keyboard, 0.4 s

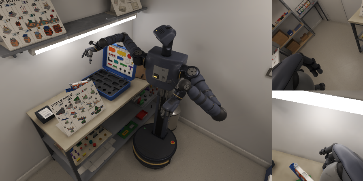R -411 745 1307, -38 87 -30, -73 -8 68, 72, tips 15 -12 123, 15 105 124, 6 43 75, -10 40 66, -21 39 60. L 206 805 737, 1 100 1, 79 -1 61, 21, tips 15 -29 125, 24 -65 125, 7 -65 125, -10 -41 66, -21 -39 60. Base. Camera 1192, 1 64 77, 100 -2 0

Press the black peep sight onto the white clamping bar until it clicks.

R> d1 w2 x1 B 0 0 -7.1
